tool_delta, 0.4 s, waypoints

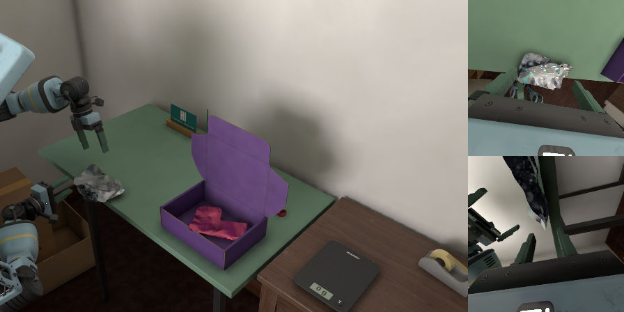R -529 987 1231, 51 2 86, 0 100 -3, 43. L -435 867 1298, 25 95 -20, 74 -31 -59, 110. Base. Camera 1000, 3 56 83, 100 -5 0

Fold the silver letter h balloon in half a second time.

R508502532500500500496
